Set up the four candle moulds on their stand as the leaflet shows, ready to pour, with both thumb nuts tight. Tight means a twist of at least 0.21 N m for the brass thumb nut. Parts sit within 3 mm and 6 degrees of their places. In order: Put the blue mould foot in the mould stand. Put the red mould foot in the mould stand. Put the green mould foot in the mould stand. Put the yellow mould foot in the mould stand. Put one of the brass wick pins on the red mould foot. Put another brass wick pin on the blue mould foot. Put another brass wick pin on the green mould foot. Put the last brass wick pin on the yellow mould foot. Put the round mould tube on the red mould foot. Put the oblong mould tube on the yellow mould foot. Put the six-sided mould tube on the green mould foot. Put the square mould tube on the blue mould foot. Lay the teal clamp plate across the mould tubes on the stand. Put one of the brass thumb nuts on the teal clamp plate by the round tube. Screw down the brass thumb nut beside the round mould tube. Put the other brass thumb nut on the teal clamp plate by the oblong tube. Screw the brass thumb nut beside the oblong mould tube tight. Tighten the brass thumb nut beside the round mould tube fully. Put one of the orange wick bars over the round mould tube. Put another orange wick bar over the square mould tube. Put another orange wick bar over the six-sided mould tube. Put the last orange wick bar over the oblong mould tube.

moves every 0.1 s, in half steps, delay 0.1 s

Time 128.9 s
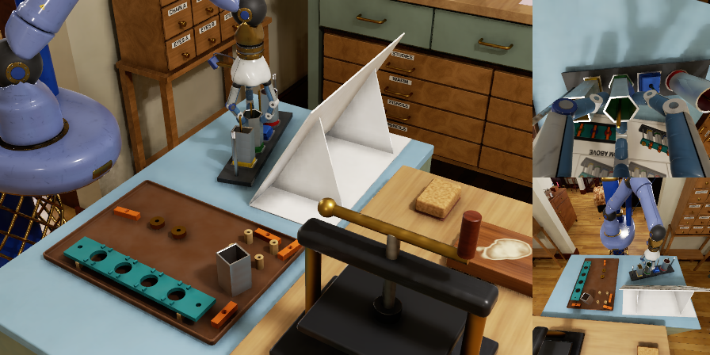C533 R489688593498600502580501560038t500473646i523513646m476514646e419587605

R498506500
hold
hold
hold
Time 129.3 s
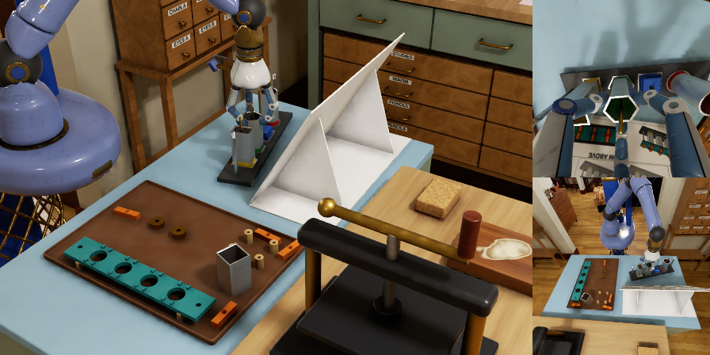C533 R489689593498600502580500560038t500473646i524513646m477514645e419587605

R500500500
Ri483491493m516489493
hold
hold
hold
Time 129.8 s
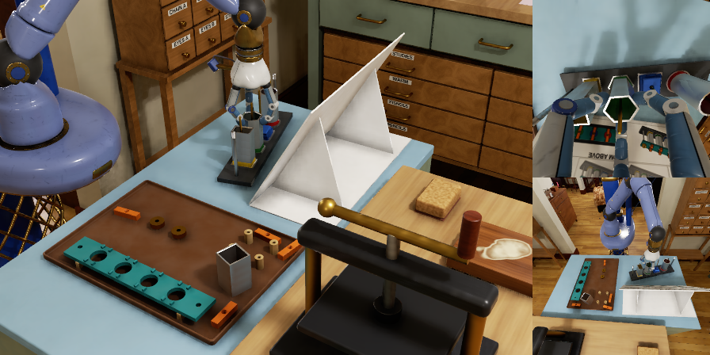C533 R489689593498600502580500560038t500473646i523513646m476514646e419587605

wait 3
R500500500m516490493
Rt500506498i492496497m508495497
Rt500499500i500500501m500500501
Ri501500500m499500500
Rt500499500i501501500m499501500
Rt500498499i501501499m498501499
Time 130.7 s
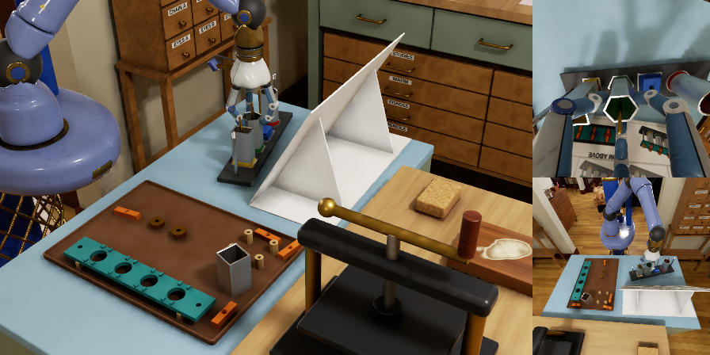C533 R489689593498600502580500560043t500470646i525514646m474515646e419587605

Rt500497500i502502500m497501500
Rt500497500i503502500
hold
R500488498m499501500
R500470498t500499500i501501500m499501500
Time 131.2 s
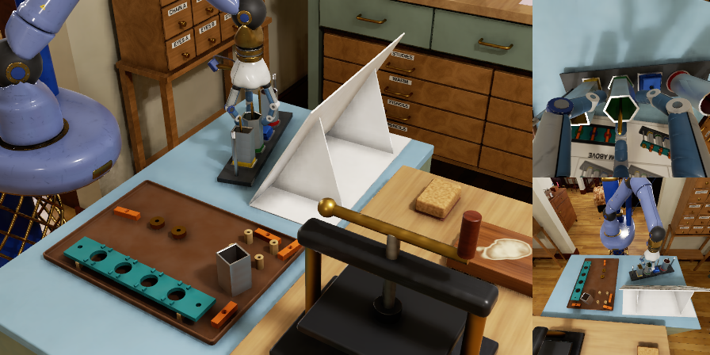C533 R489689593498600502580500560048t500467646i528516646m472516646e419587605

R499446488i501501500
R497422472t500498501i501501501m499501501
R498420445t500494501i505503501m495503501
R494436421i505503500
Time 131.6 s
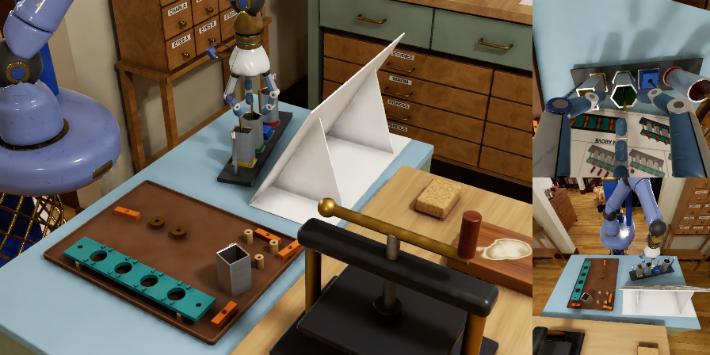C533 R488676589499600502580500560052t500466647i529517647m471517646e414582601

R494464403t500496500
R493488393m498501500
R493504389498500500500e518508466
R493510391
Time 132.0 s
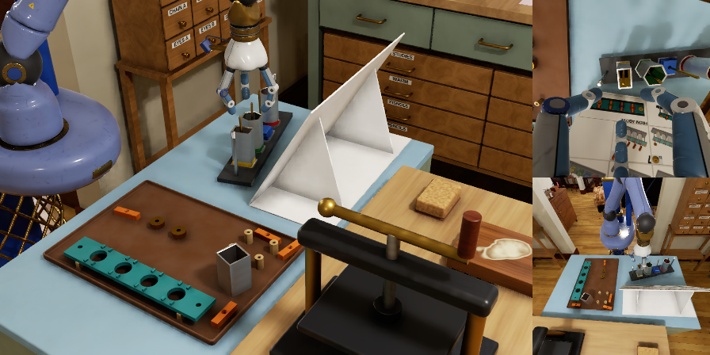C533 R487670568498600502580500560062t500461647i534520646m467519647e416582592

R493510393
R491512389
R491512389
R491512391
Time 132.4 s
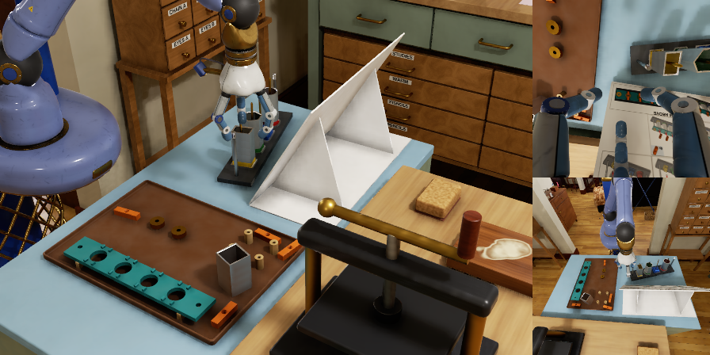C533 R485672544498600501580500560062t500461647i534520646m466519647e420585582

R493510391
R493510391e524534446
R493512389498500498500
R493512391
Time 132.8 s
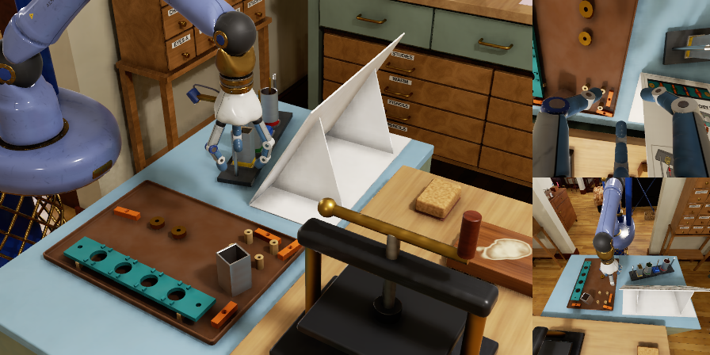C533 R484675521498600501580500560062t500461647i534520646m466519647e425592569

R491512389
R491512391
R493512391
R495510391
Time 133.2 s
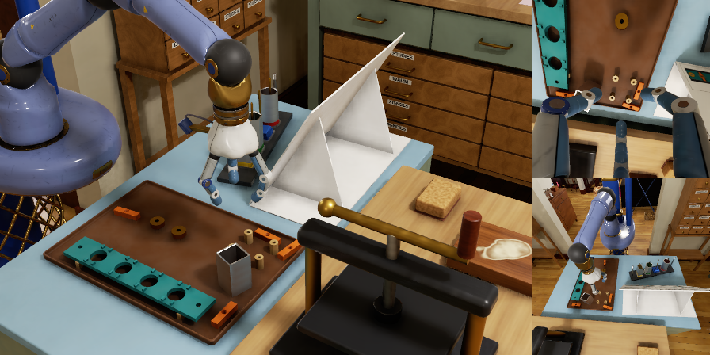C533 R482677497499600501580500560062t500461647i534520646m466519647e428604553

R495522409
R494542437
R497546468
R501538488
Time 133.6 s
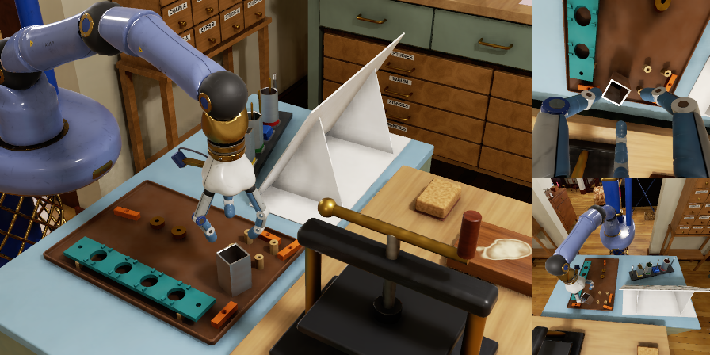C533 R481682481499600501580500560062t500461647i534520646m466519647e428615541

R500524498
hold
R500500500
R502498500498500500500
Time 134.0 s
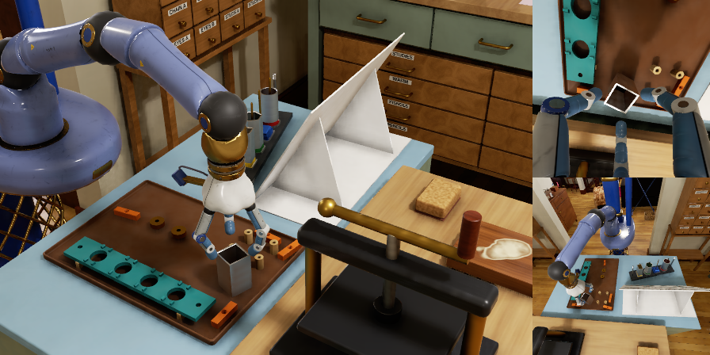C533 R481688480500600501580500560062t500461647i534520646m466519647e428617540

hold
hold
hold
R498516500
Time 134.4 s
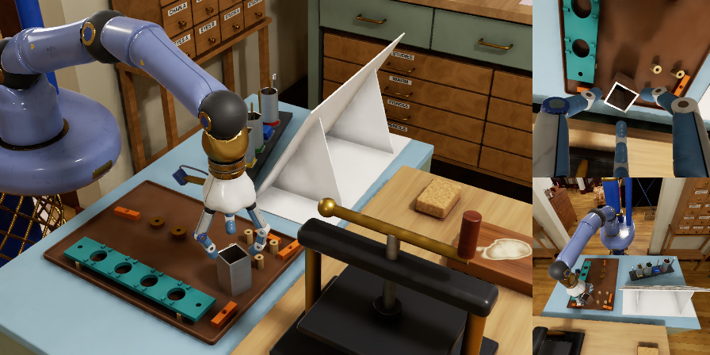C533 R481688479500600500580500560062t500461647i534520646m466519647e428617540

R498532502500502498500
R500534500
R500526500
R500516500
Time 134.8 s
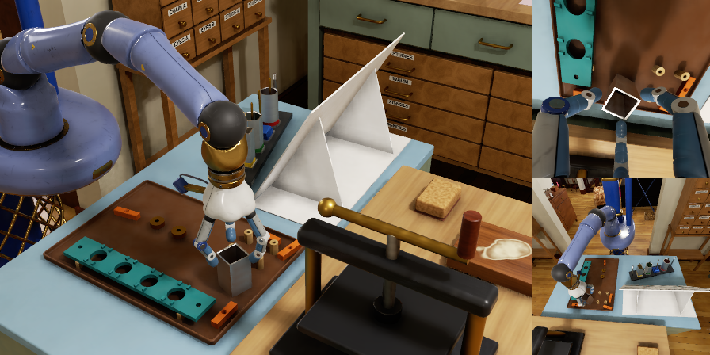C533 R481693480500600500581500559062t500461647i534520646m466519647e429618541

hold
hold
Rt500503500i498499500m503498500
Rt500509500i493496500m508496500
Rt500512500i490494500m510494500
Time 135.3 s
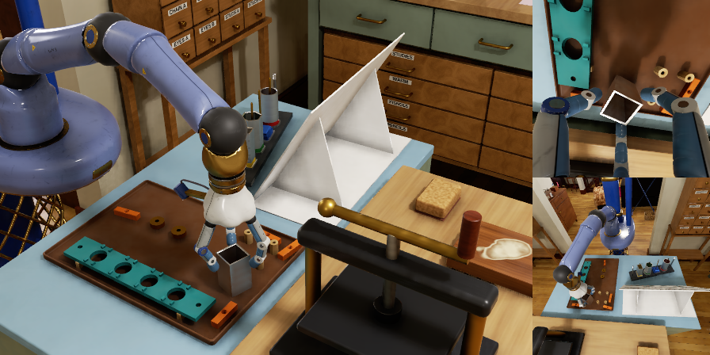C533 R481695480500600500581500559062t500461647i534520646m467519647e429618541

Rt500503499i497498500m504498499
Rt500504498i493496498m508495497
Rt500509496i486492494m515492493
Rt500513495i481490492m519490491
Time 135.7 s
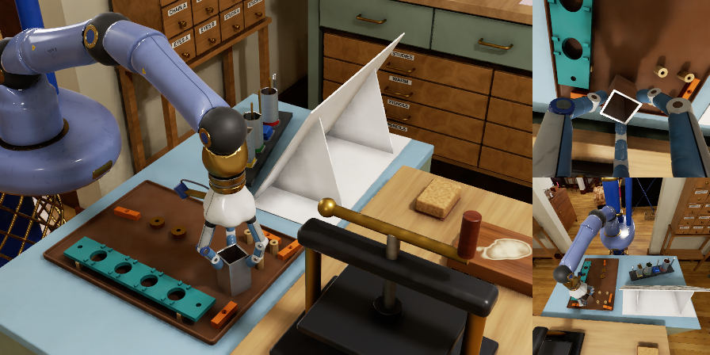C533 R481695480500600500581500559048t500469646i529516647m472515647e429618541

Rm518491493
R500494500
R500478500
R500456504e499486510
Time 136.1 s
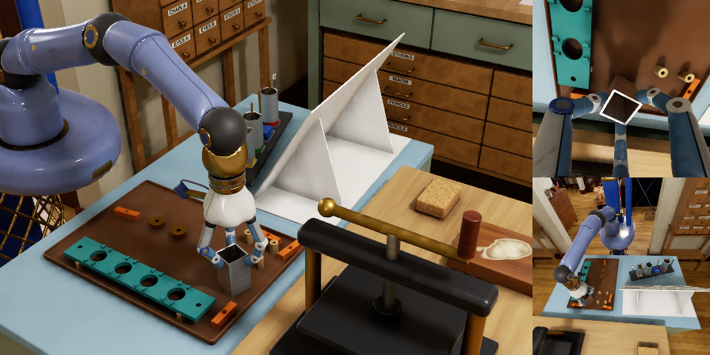C533 R481694480500600500581500559044t500471645i528515646m473514646e429618541

R502430520500504500500
R504414541500508500500
R505422569500514500500
R507440591502520502500
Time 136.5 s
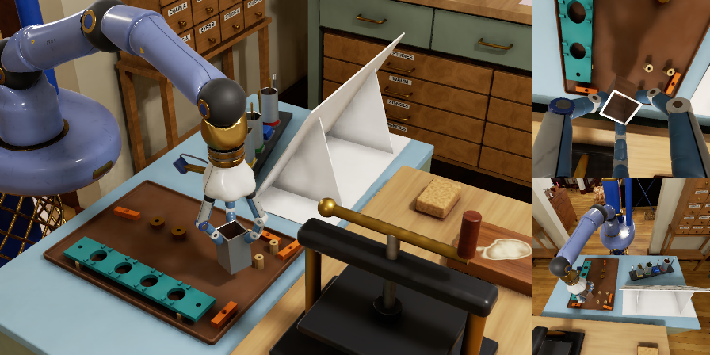C533 R482679485501600500583499556044t500471645i528515646m473514646e428607549

R511456606502522502500
R511468610502522502500
R509472611502524502500
R509472611502524502500e490458579
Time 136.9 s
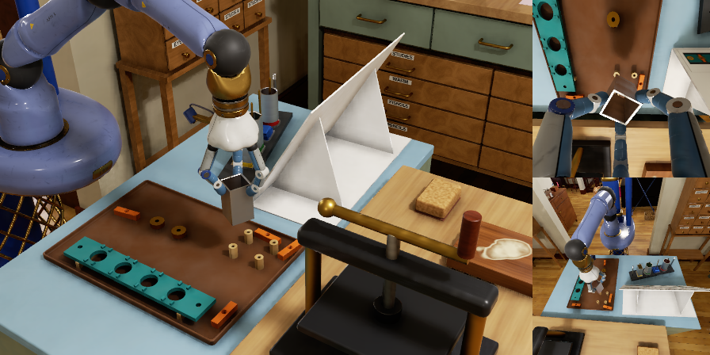C533 R484671508500600500591500542044t500471645i528515646m473514646e425594565

R511472612502524502500
R513472612502524502500
R511472612502524502500
R509472611502522502500i482493493m518492493
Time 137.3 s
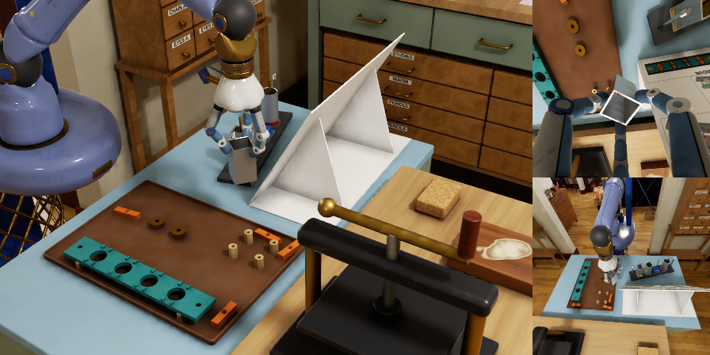C533 R486666528500600501596500527044t500471645i528515646m473514646e423588577

R509472611502522502500
R511472610502524502500
R511472610502524502500e483490552
R511472610502522502500e485494553
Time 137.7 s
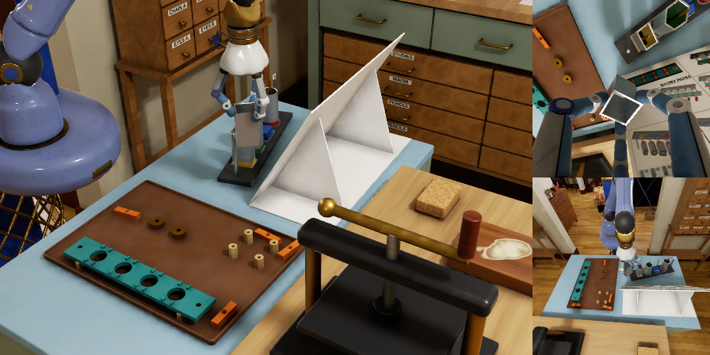C533 R488659555499600501600501507044t500471645i528515646m473514646e417583592

R511472610500522500500
R511472610500524500500
R511472610502524502500
R511474610502522502500
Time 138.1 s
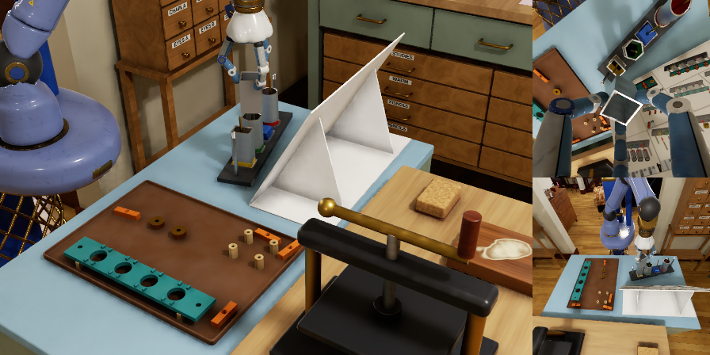C533 R490654576499600501600501492044t500471645i528515646m473514646e414582600

R511486610502522502500i481493493m519493493
R509502607502524502500
R509538587500520500500
R506574563500514500500e508522541
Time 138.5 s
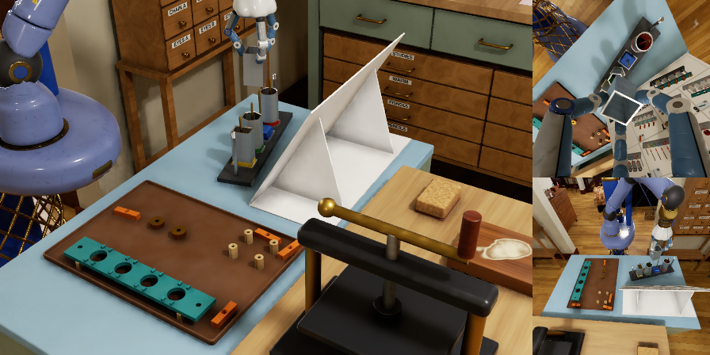C533 R493651599497600502597503475044t500472645i528515646m473514646e413583608

R502600534e513524533
R501608512e518524522
R500598500e519522512
R498582498e517520508
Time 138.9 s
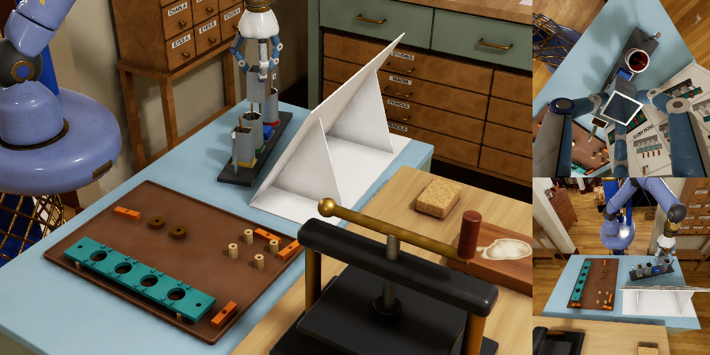C533 R493673608497600502595503469044t500472645i528515646m473514646e418590615

R498560498e511516507
R498538498
R500518500
R500504500
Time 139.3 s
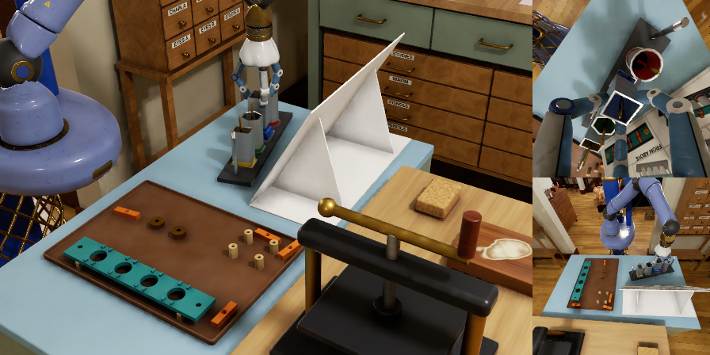C533 R493685608497600502595503469044t500472645i528515646m473514646e420593616

hold
hold
Rt500510497m520494492
hold
hold
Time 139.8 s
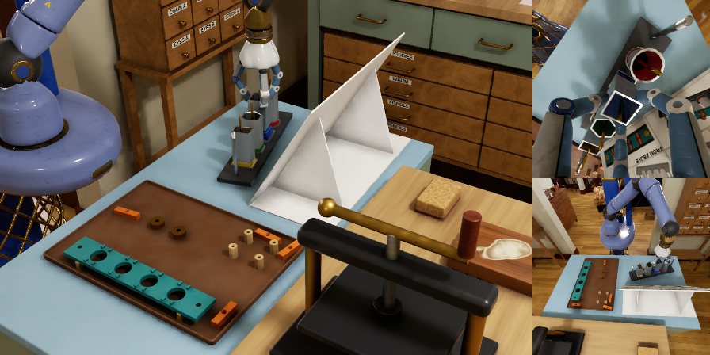C533 R493685608498600502595503469044t500472645i528516646m474515646e420592616

R500500500500500498500
R500504500500502496500
R500508500498502496500
R500510502498502496500
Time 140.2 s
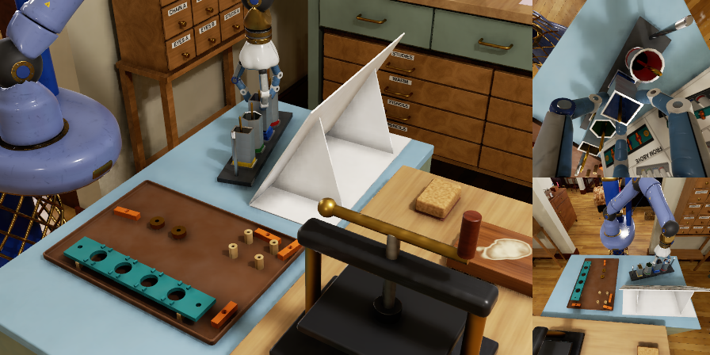C533 R493686608499600502595501469044t500472645i528516646m474515646e419592617

R502510502
R500510500
R500510498
R500510500t500509497i480494493
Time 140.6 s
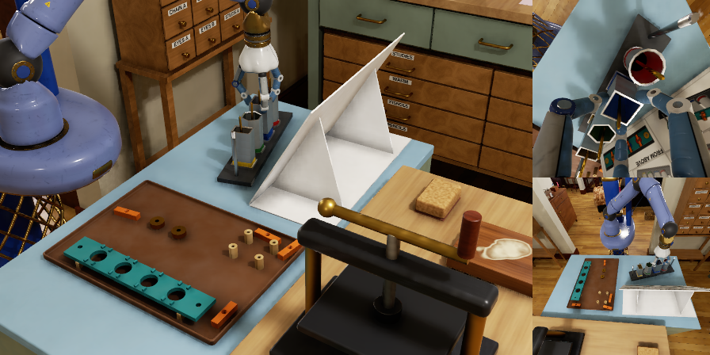C533 R494688608501600502595500468044t500472645i528516646m474515646e419592617

R500508500
hold
hold
Rt500504499i490497497m510496497
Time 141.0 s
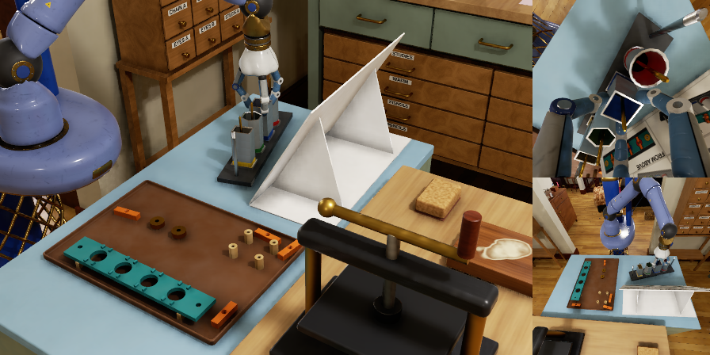C533 R494690608501600502595500468045t500472645i529516646m473515646e420593617

Rt500499500i500499500m501500500
Ri501500500m499500500
Rt500498500i501501500m499501500
Rt500498500i501501500m499501500
Rt500497500i502502500m498502500
Rt500493500i505504500m495504500
Rt500493501i504503500
Ri502501500m497502500
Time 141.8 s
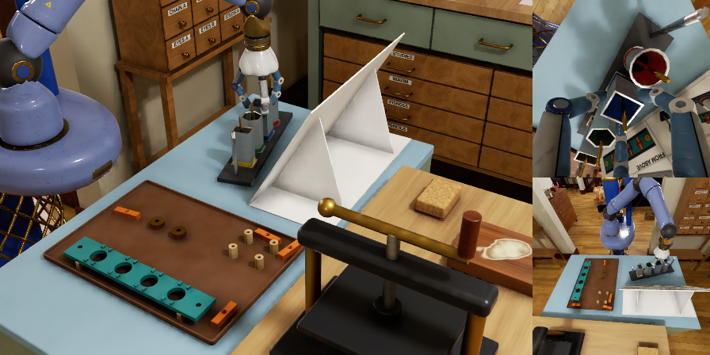C533 R494690608501600502595500468057t500465645i533519646m469518646e420593617

Rt500497501
R500490498
R498470498
R493446487500502500500
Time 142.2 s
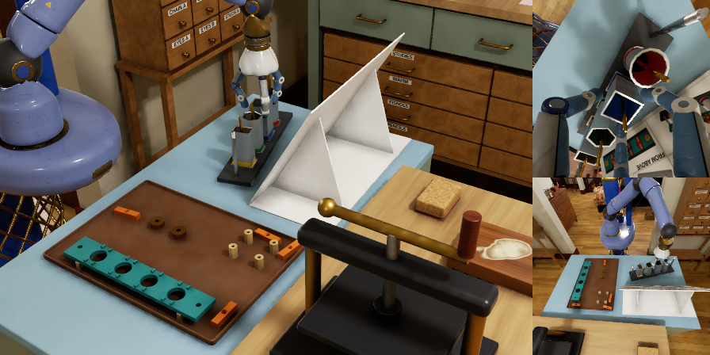C533 R494688608501600502595500468061t500461646i534519646m467519646e419592617

R485424468500506500500
R474426441500510500500t500494500i505503500m494503500
R462448418500516500500t500488500i509506500m489506500
R456476403500518502500t500485500i512508500m487507500e475470471
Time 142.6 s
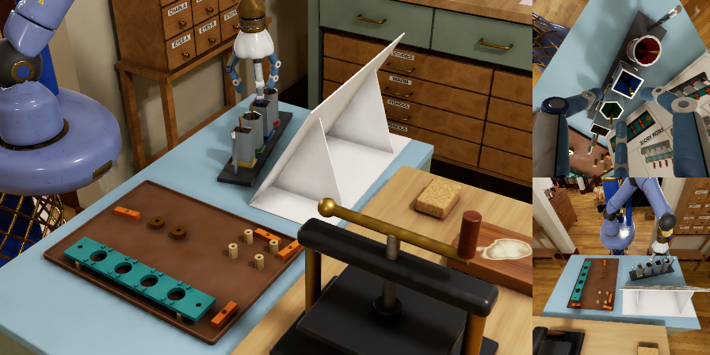C533 R490674599502600502593499463067t500458647i536521646m464521646e412583611

R454496399500518502500t500490500
R452504397498520502500m495503500
R452506397498520502500
R452508397500520502500
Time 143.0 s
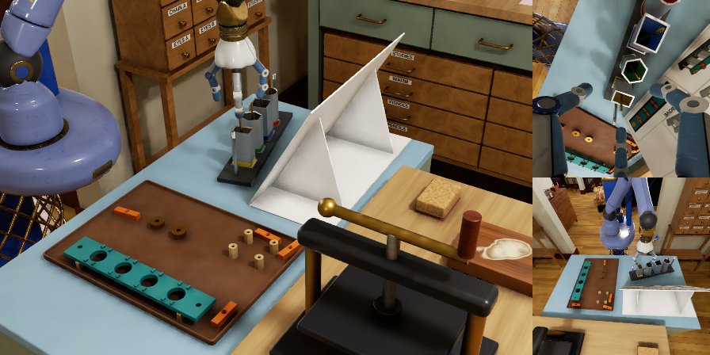C533 R480673577501600501587500450092t500446647i546527646m453527646e409579604

R452508397500520502500
R452508397498520502500e503496470
R452506397498518502500e507500473
R452506399498518502500
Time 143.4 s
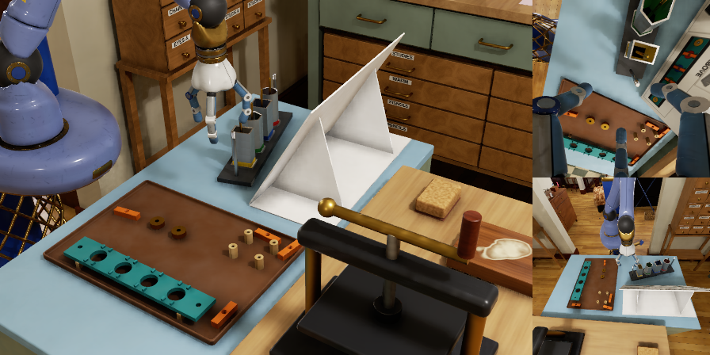C533 R471675558501600501580500439092t500446647i547528646m453527646e409578598

R452506397500520500500
R454506397500520500500
R454508397498520502500
R454508399498520502500e522514458
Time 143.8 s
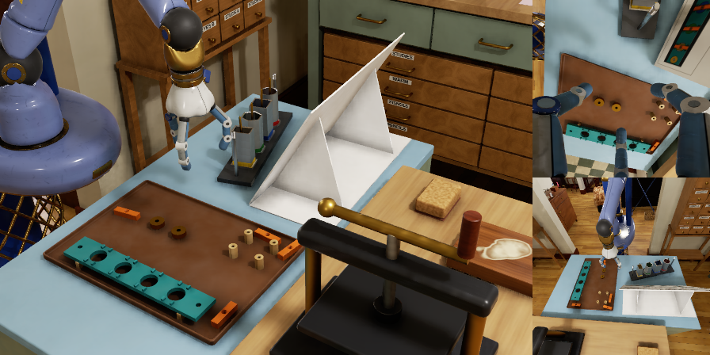C533 R461676536501600502570501429092t500446647i547528646m453527646e411578589

R452506397498520500500e523518454
R452506397498518500500
R452506397498518500500
R452508397498520502500
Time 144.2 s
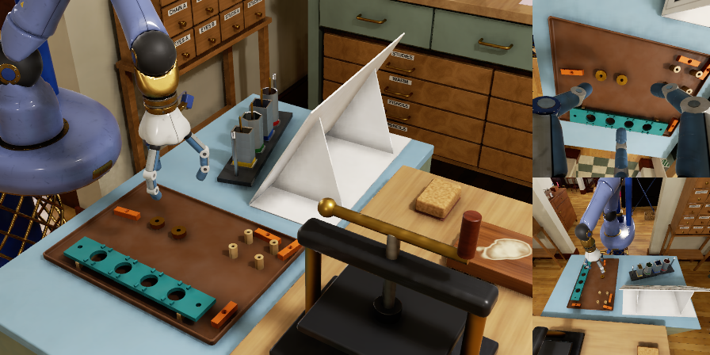C533 R450678511500600501558501419092t500446647i547528646m453527646e416583575

R454508397498520502500
R457524407498518500500
R464550422498514500500e522542440
R475570447498510500500e525544452
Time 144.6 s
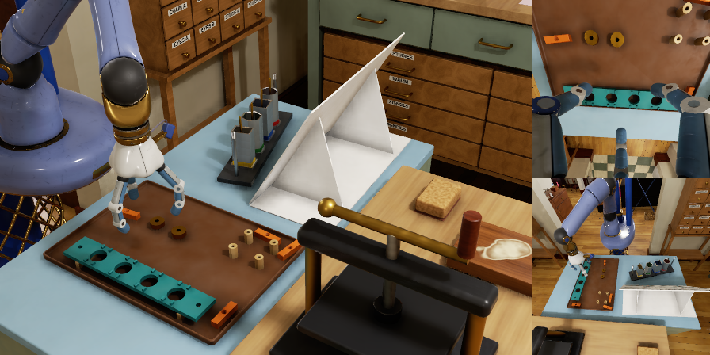C533 R440682490500600501546501411092t500446647i547528646m453527646e420590561

R490580477e523538470
R496570496e518528484
R500550502
R500528502
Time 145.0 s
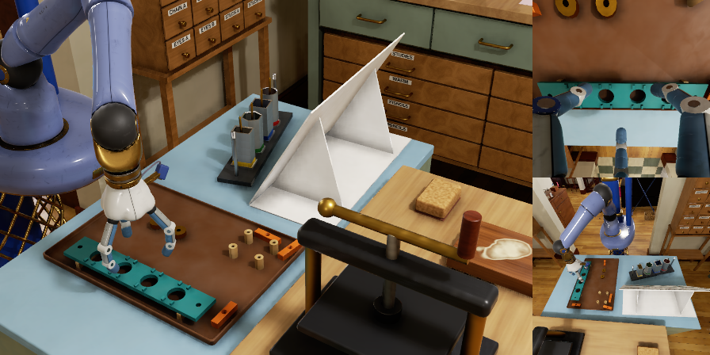C533 R438697485499600501543501410092t500446647i547528646m453527646e424597556

hold
R502502500
hold
hold
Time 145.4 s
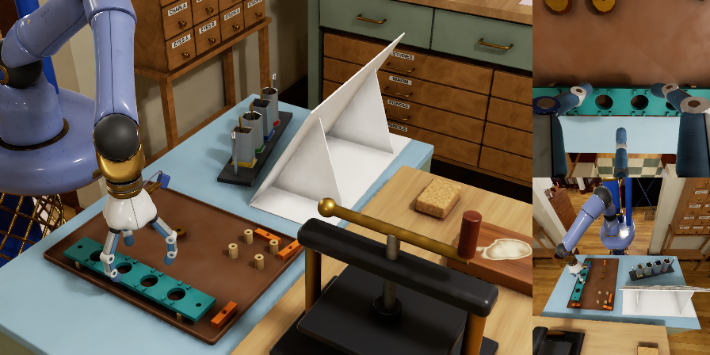C533 R438700486500600500544500410092t500446647i547528646m453527646e424598556

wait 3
R500516500500500498500
R500534502
R500538502
R500530502
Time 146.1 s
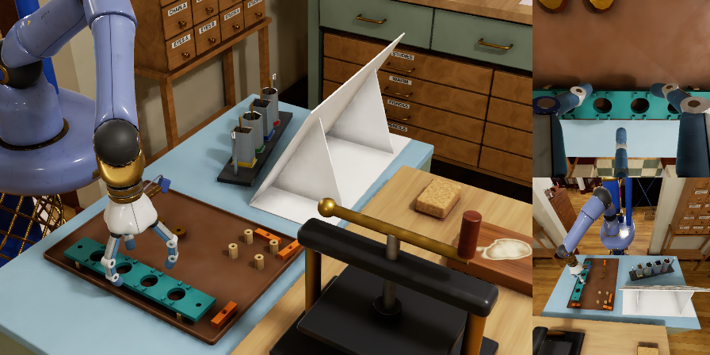C533 R438703486500600500544500410092t500446647i547528646m453527646e425599554

R500516500
hold
hold
Rt500503500i497498500m503498500
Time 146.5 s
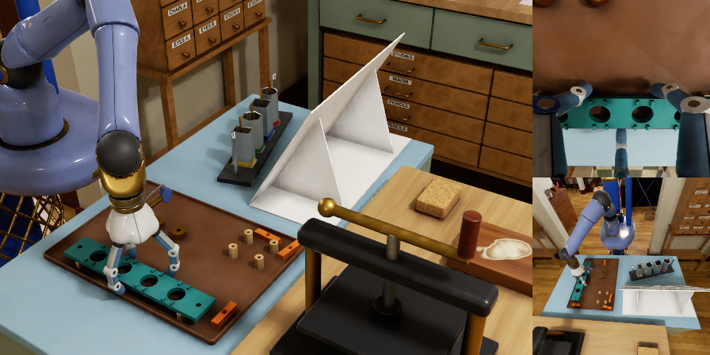C533 R438708486500600500544500410092t500446647i547528646m453527646e426601553

Rt500509500i492495500m508496500
Rt500512500i489493500m511494500
Rt500512500i490493500m511494500
Rt500512500i490494500m499500500
Rt500503499i496498499m504497499
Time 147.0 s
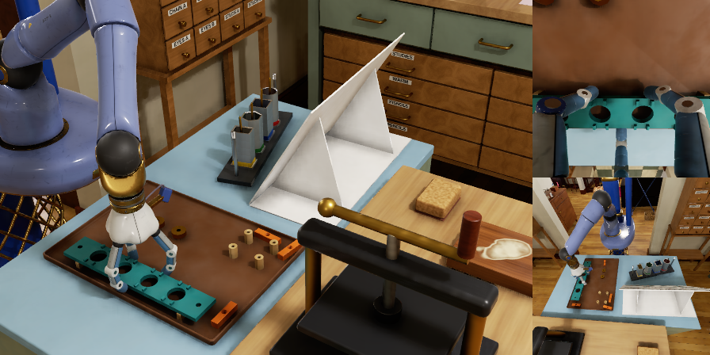C533 R438708486500600500543500410073t500456647i538521646m460524647e426601553

Rt500509497i488494497m515491497
Rt500515495i480490493m526484493
Rt500518495i478489493m528483492
Rt500520494i479493493m531481490
